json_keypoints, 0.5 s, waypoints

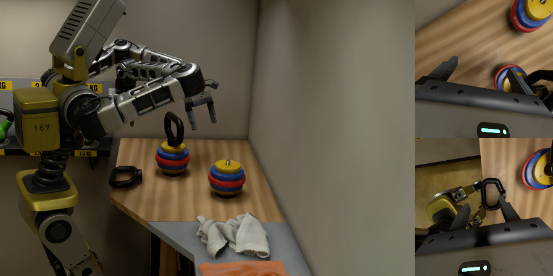R 226 35 224, 0 26 -96, 96 -27 -8, 64. L 559 37 181, 15 -35 -92, -92 -40 0, 110. Base. Camera -365 -1614 813, 47 82 -34, 88 -48 6
{"right": {"points": [226.0, 3.8, 339.9, 185.4, 46.6, 227.3, 265.8, 24.2, 220.9]}, "left": {"points": [540.6, 78.6, 291.7, 499.3, 10.8, 180.7, 618.5, 62.7, 180.7]}, "base": [0.0, 0.0, 0.000]}

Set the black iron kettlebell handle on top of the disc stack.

{"right": {"points": [198.8, 34.1, 222.0, 163.7, 54.9, 103.1, 233.3, 27.5, 101.3]}, "left": {"points": [540.8, 78.6, 291.8, 499.5, 10.8, 180.8, 618.6, 62.7, 180.8]}}
